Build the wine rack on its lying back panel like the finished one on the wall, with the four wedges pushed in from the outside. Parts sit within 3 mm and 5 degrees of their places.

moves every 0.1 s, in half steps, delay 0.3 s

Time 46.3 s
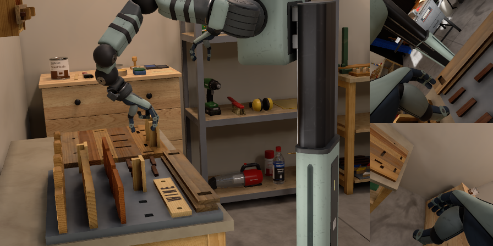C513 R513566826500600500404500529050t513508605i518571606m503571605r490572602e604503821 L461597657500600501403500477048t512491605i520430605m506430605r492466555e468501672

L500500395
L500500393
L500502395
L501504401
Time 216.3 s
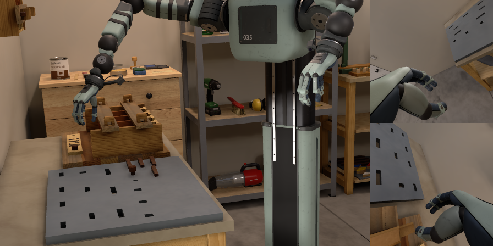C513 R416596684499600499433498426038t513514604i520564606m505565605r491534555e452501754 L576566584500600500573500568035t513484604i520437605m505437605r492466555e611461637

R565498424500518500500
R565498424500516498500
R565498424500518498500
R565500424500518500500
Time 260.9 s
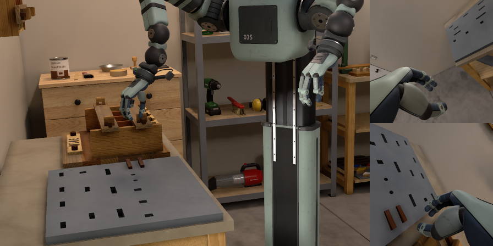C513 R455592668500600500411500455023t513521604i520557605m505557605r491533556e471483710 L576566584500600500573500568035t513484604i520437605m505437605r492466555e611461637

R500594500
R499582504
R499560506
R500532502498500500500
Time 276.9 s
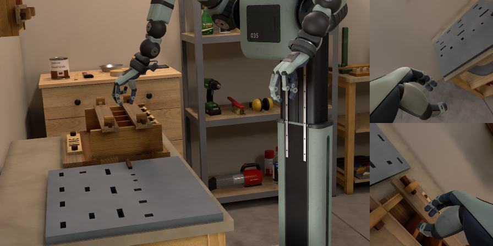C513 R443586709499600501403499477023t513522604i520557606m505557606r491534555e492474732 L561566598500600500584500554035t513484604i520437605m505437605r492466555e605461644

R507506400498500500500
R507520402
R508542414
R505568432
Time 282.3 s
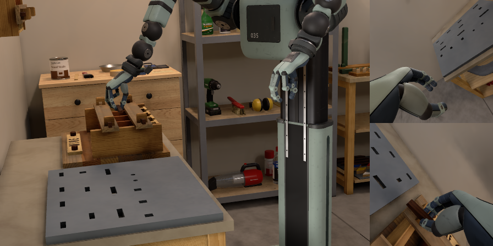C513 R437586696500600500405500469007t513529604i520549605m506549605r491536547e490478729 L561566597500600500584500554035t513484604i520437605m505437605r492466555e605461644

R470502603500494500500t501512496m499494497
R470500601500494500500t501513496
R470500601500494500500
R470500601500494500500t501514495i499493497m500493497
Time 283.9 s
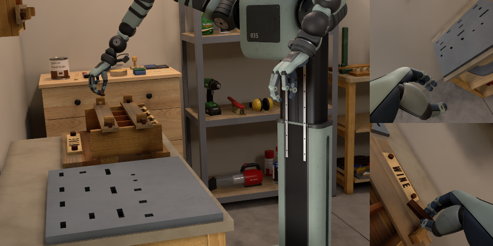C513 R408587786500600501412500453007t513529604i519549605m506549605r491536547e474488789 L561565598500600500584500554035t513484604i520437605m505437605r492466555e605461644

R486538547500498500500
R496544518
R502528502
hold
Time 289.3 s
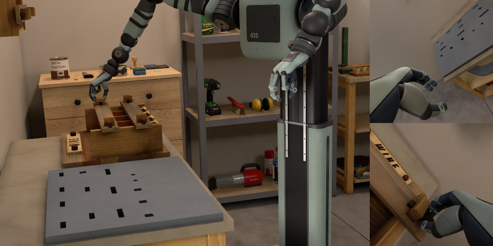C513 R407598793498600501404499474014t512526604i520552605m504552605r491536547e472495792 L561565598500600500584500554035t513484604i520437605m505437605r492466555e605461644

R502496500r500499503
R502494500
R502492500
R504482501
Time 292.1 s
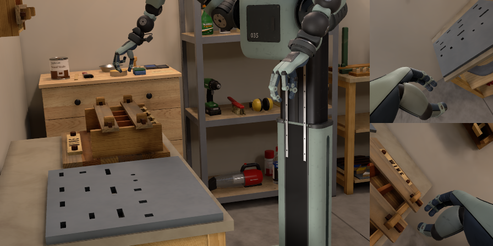C513 R434568799498600501404498474023t512522604i520557605m505557605r491533555e486467781 L561565598500600500584500554035t513484604i520437605m505437605r492466555e605461644

hold
hold
hold
hold
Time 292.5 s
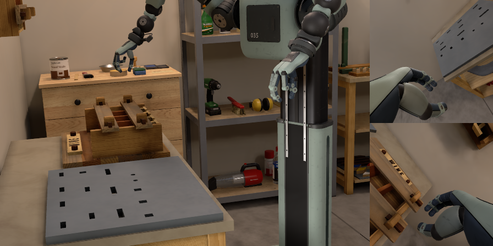C513 R434568799498600501404498474023t512522604i520557605m505557605r491533555e486467781 L561565598500600500584500554035t513484604i520437605m505437605r492466555e605461644

done
